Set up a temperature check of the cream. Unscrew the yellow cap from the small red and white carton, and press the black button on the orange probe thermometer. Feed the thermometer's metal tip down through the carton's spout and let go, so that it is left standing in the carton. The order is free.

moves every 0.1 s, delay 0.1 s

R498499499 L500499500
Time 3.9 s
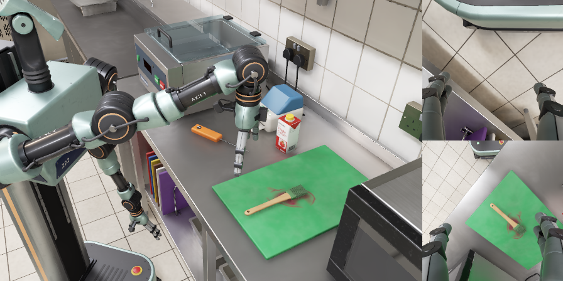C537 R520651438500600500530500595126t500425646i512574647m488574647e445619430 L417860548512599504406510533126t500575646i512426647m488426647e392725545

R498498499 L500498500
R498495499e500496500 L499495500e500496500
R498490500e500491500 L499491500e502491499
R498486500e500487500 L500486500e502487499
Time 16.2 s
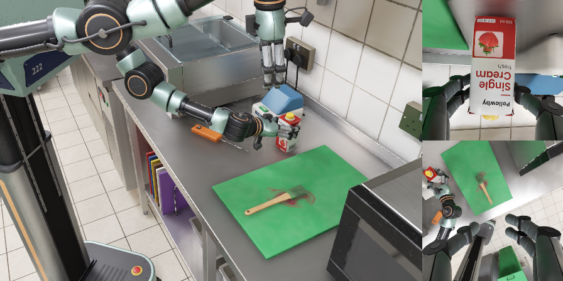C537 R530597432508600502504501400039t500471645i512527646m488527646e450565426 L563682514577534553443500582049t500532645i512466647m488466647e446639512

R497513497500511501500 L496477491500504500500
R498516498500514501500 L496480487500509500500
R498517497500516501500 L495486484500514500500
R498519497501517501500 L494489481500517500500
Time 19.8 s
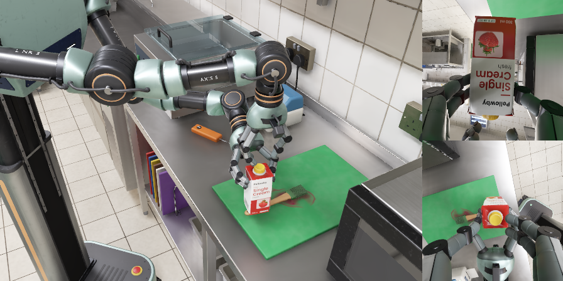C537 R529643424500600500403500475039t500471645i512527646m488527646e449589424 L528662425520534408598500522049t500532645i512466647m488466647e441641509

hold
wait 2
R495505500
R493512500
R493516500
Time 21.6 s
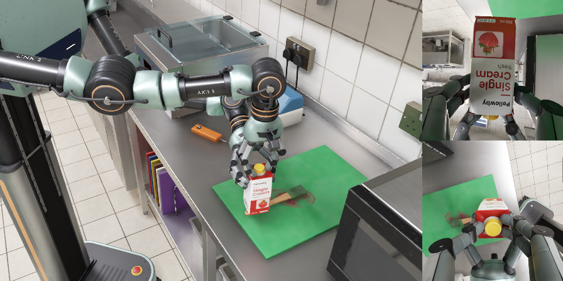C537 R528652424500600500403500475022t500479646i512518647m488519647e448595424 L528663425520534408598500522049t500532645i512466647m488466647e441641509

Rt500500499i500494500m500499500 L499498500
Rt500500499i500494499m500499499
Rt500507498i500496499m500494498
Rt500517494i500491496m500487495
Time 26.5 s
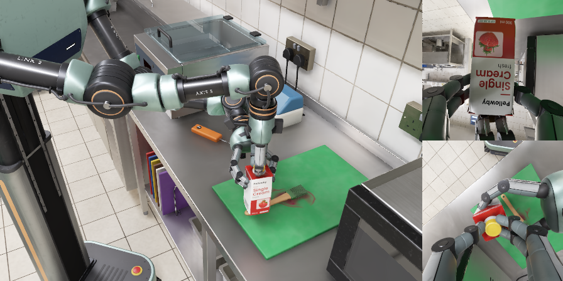C537 R527651425500600500492500600016t500482645i512513646m488517647e447598425 L528662425520534408598501521049t500532645i512466647m488467646e442641509

R497498500500446500500
R497498500500452500500
R497498500500459500500
R497497500500469500500
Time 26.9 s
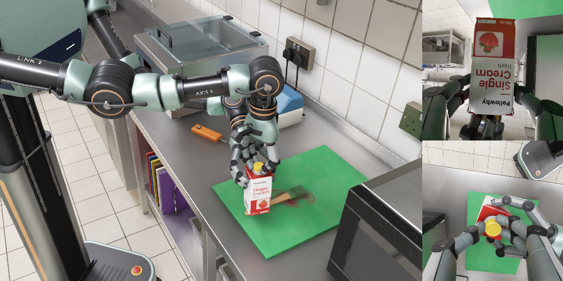C537 R527651424500600500427500569016t500482645i512513646m488517647e447598425 L528662425520534408598501521049t500532645i512466647m488466646e441641509

R497494500500478500500
R497490500500488500500
R497486500
R498486500
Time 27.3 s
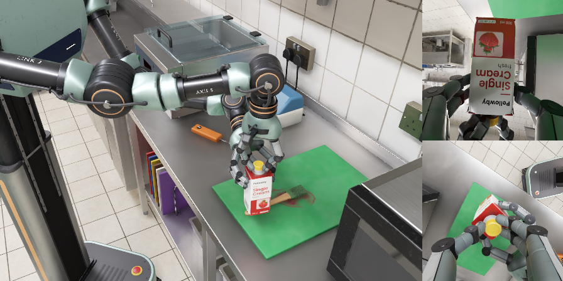C537 R527649424500600500411500546016t500482645i512513646m488517647e447597425 L528662425520534408598500521049t500532645i512466647m488467646e441641509

R498489500
R497493500
hold
hold
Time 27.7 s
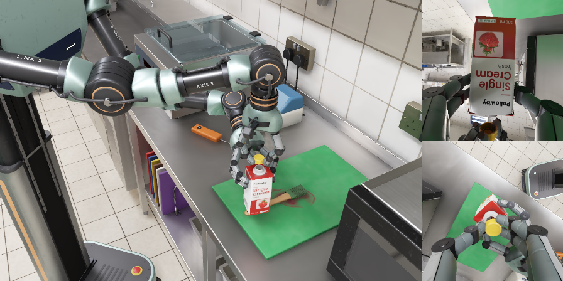C537 R527645424500600500411500546016t500482645i512513646m488517647e447596425 L528662425520534408598501521049t500532645i512466647m488467646e442641509

hold
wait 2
R496498500
R495498500
hold
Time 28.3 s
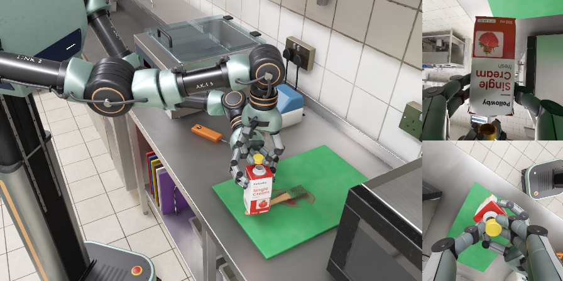C537 R526645424500600500411500546016t500482645i512513646m488517647e447597425 L528662425520534408598501521049t500532645i512466647m488467646e442641509

hold
L501499504500497499500
L503500509500494499500
L505501513500492500500
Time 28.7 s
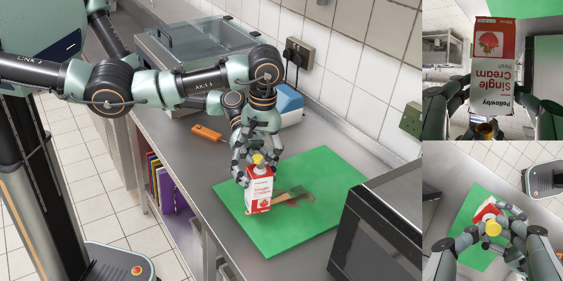C537 R526645424500600500411500546016t500482645i512513646m488517647e447598425 L529663427524534409597500525049t500532645i512466647m488467646e440642510

L507500517500490500500
R499502500500502499500 L509500522500487500500
R500507499501504498500 L511501525500484500500
R501512497502506497500 L512501528500482500500
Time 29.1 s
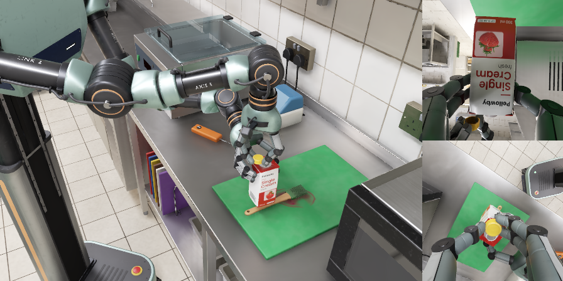C537 R527646424501600500412501548016t500482645i512513646m488517647e447598425 L533663435538535414592500540049t500532645i512466647m488467646e436644512

R502516496503508495500 L512501530500482500500
R503519496504510494500 L512502530500482500500
R505523496505511494500 L513502531500481500500
R506526495505513493500 L513501531500481500500
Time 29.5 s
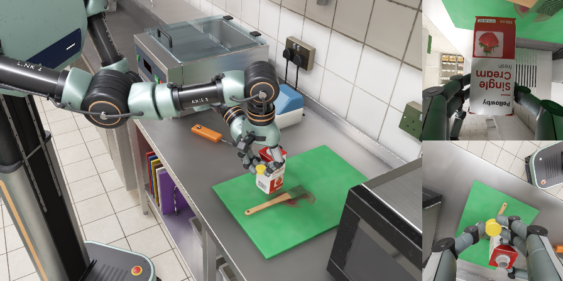C537 R529653423508600505419504559016t500482645i512513646m488517647e445604424 L539665448559535427578501563049t500532645i512466647m488467646e430648516

R506529495506514492500 L512502532500481500500
R505529495506514492500 L512502532500481499500
R505530495506514492500 L512502532501480499500
R504529495506514492500 L511502532501481500500
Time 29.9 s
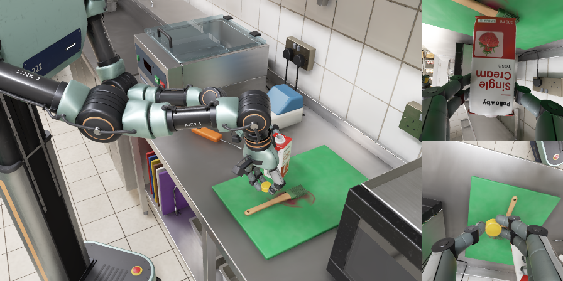C537 R533668421522597511436506576016t500482645i512513646m488517647e440613422 L546666464579535449554500584049t500532645i512466647m488467646e424650519

R504529495506515492500 L511503533500481500500
R504528495506515491500 L511503533500481500500
R503528496506514491500 L511504533500480500500
R502527495505514492500 L510504533500480500500
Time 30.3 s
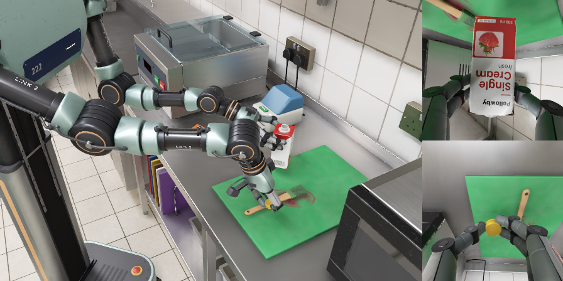C537 R535681419536592513455505589016t500482645i512513646m488517647e435621420 L552668479590535474528500596049t500533645i512466647m488467646e423651520

R502524496505513493500 L510504532500481500500
R501523497505512493500 L510505533500480500500
R500520497504510493500 L509505531500480500500
R499518498503508494500 L508505530500480500500
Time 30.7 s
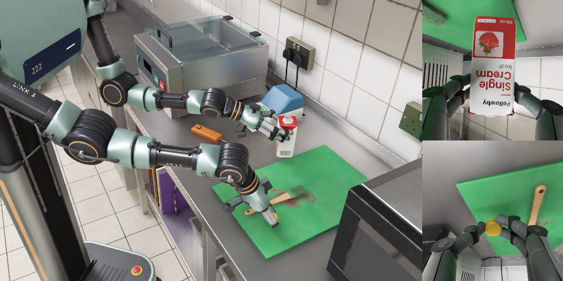C537 R537690417546588512470502595016t500482645i512513646m488517647e432625420 L556670492594535496504500600049t500533645i512466647m488467646e425650520

R499518498503507495500 L508505529500480500500
R498516499502505497500 L507506527500481500500
R498513499 L506507525500482500500
R499509500 L505507523500483500500
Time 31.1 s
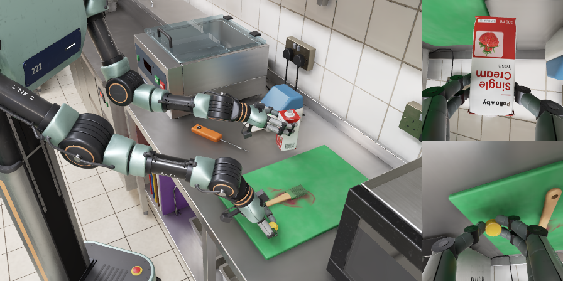C537 R537699416552585511479500598016t500482645i512513646m488517647e430627420 L560674506590535525473501596049t500533645i512466647m488467646e432648518

R499506500 L505506520500485500500
L503510516500488500500
L502514513500490500500
L500517509
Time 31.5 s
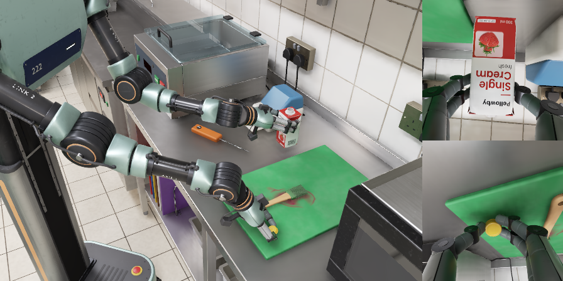C537 R537700416552585511478501598016t500482645i512513646m488517647e431626419 L562679514584535541456501590049t500533645i512466647m488467646e438645517

L500516505
L499514503500500500500
L500509502
hold
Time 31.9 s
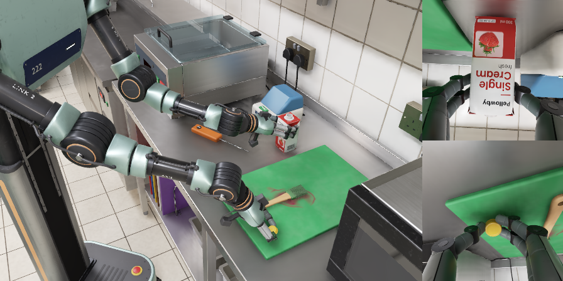C537 R537700416552585511478501598016t500482645i512513646m488517647e431626419 L562685515584534542455501589049t500533645i512466647m488467646e441644517

hold
hold
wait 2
R499498500
hold
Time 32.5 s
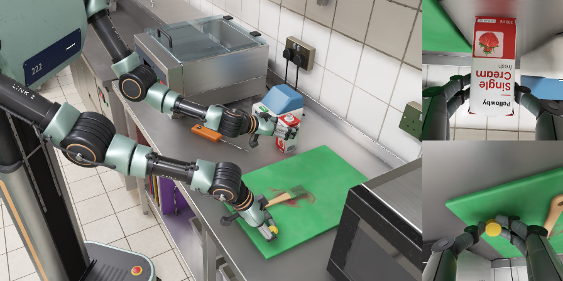C537 R537700416552585511478501598016t500482645i512513646m488517647e431626419 L562685515584534542455501589049t500533645i512466647m488467646e441644517

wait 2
Rt500513495i500492497m500489496 Lt500488498i500512498m500511498
Rt500499500i500499500m500499500 Lt500499500i500501500m500501500
Rt500498500i500501500m500501500 Lt500501500i500498500m500498500
Rt500498500i500502500m500503500 Lt500502500i500497500m500497500
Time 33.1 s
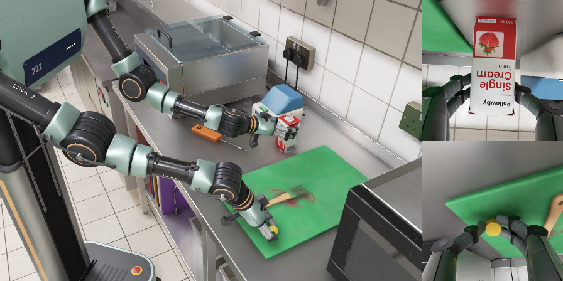C537 R537700416552585511478501598018t500480646i512513647m488518647e431626419 L562685515584534542455501589051t500534646i512466647m488466647e441644517

Rt500498500i500504500m500504500 Lt500503500i500496500m500496500
Rt500493500i500511500m500508500 Lt500508500i500492500m500492500
Rt500491500i500515500m500508500 L499499500t500509500
Rt500495500i500515500 Lt500507500i500495500m500495500
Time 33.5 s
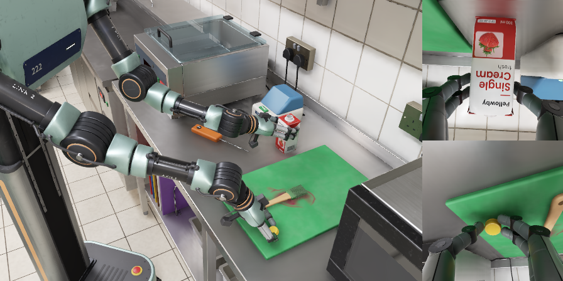C537 R537700416552585511478501598025t500477646i512517646m488522647e431626419 L562685515584535542455501589059t500537646i512462647m488462647e441644517

Ri500512499m500503499 Lt500503500
hold
R498496500t500495500i500506500m500505500 L496498499500501500500t500508500i500492500m500492500
R496492500i500501501m500505500 L492497497500502500500
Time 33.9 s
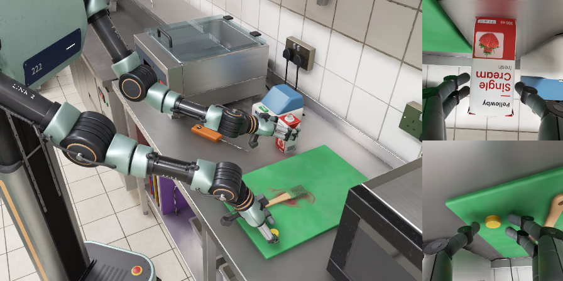C537 R537700416552585511478501598041t500472646i512533646m488527647e431626419 L562685515584535542455501589070t500544646i512457647m488457647e440644517

R494486500i500499501 L485495494500504500500
R492482499 L479493491500507500500
R488481497i500498500 L474493491498507500500
R483483494 L470493495494504500500
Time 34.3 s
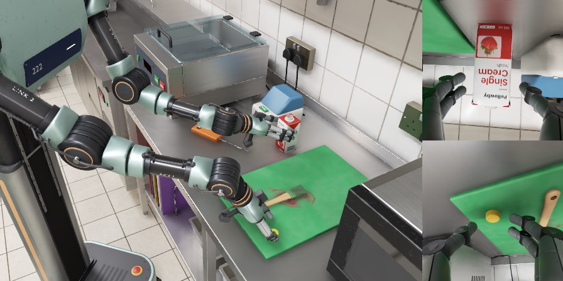C537 R535695416552585511478501598049t500467646i512533647m488532647e426632421 L556684512586535536462501592085t500551646i512450647m488450647e430649518

R481486492 L472495501489499500500
R480488492 L480498508487494501500
R482490493 L487501511486491501500
R483492494 L488503513485489502500
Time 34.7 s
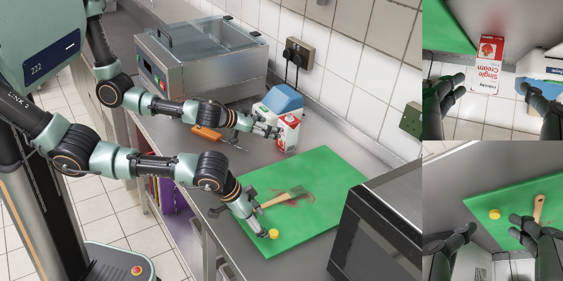C537 R528690413552585511478501598048t500467646i512532647m488532647e420637422 L546683513586540532460513591085t500552646i512449647m488450647e421651520

R486493496 L486502513485488502500t500493500i500508500m500509500
R487494497 L484501512486487502500i500512500m500511500
R491495498 L482501511486487502500
L482501510486487502500t500493500i500505500
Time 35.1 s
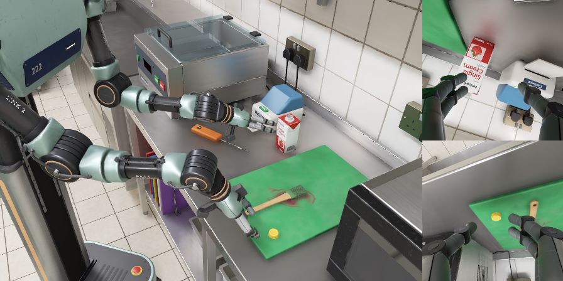C537 R522687411552585511478501598048t500467646i512532647m488532647e414641423 L540684519577551537443532575072t500546646i512457647m488457647e418652522

R498499500 L482501509487488502500t500501500
L482501508487488502500t500493499i500507499m500508499
L481501507486487502500t500498500i500501500m500501500
L480501507486487502500t500492500i500505500m500505500
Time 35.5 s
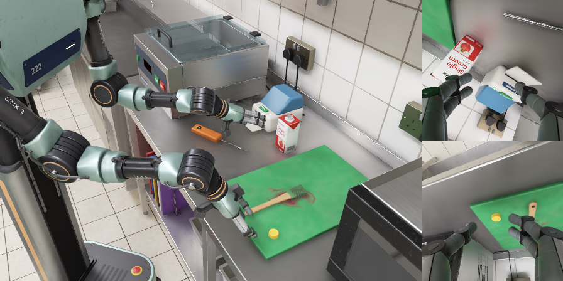C537 R521686411552585511478501598048t500467646i512532647m488532647e413641423 L533685522570560539431543559065t500543645i512461647m488461646e416653523

L479500507487487502500t500499500i500498500m500497500
L480500507487487502500i500498500
L480500507487487502500t500502500m500497500
L479500507486487503500
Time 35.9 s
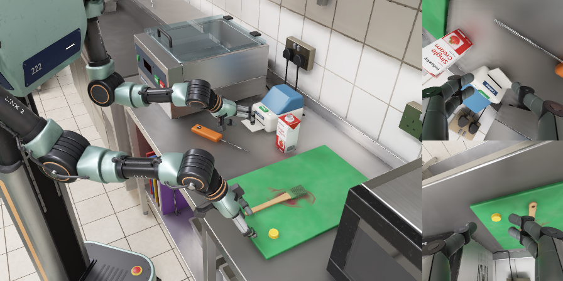C537 R521686411552585511478501598048t500467646i512532647m488532647e413641423 L523686525559571538420551531060t500539645i512462647m488462646e412653527

L479501506486487503500
L479501506487487502500
L479500506487487502500
R499499500 L478501505487488503500
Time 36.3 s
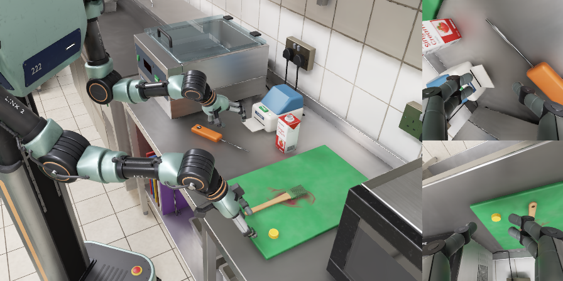C537 R521686411552585511478501598048t500467646i512532647m488532647e413641423 L514687528550580533414551504062t500540645i512461647m488461646e409654533

L478501505487487503500
L478501505487487503500
L478501505487486502500
L478502505487486502500
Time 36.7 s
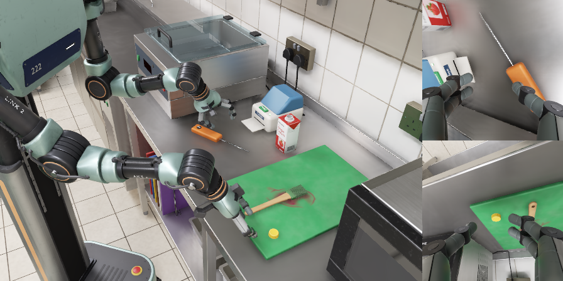C537 R521686411552585511478501598048t500467646i512532647m488532647e414641423 L505688530541588525414547478062t500540645i512461647m488461646e406654541

L478502504488486503500
L478502503488487503500
L478503503487487503500
L479504503488486503500
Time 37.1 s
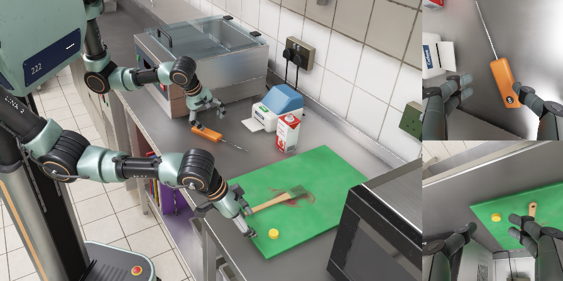C537 R521686411552585511478501598048t500467646i512532647m488532647e414641423 L497689531534592517419539456062t500540645i512461647m488461646e404653549

L480504502489487502500
L482503501489488502500
L484502501490489502500
L487503501491490502500
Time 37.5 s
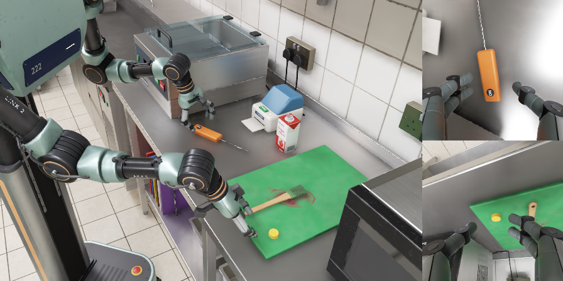C537 R521686411552585511478501598048t500467646i512532647m488532647e414641423 L488691532528596506430525433062t500540645i512461647m488461646e400649563

L488503500492491502500
L490502500494493502500
L493503500496495501500
L495506500497497501500
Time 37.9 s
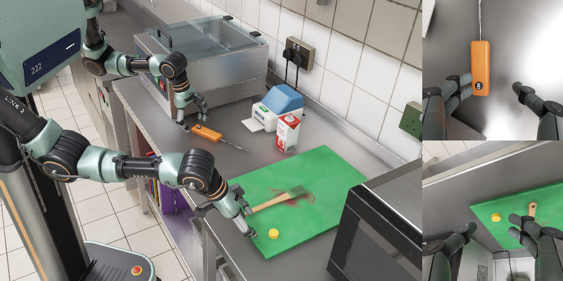C537 R521686411552585511478501598048t500467646i512532647m488532647e414641423 L483693532525597500437516424062t500540645i512461647m488461646e398646568

L496506500
hold
L499500500
hold
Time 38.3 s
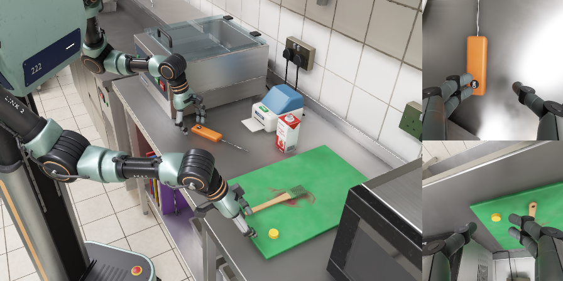C537 R521686411552585511478501598048t500467646i512532647m488532647e414641423 L482695532525597498439514422062t500540645i512461647m488461646e398645570

hold
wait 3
R500500499
hold
hold
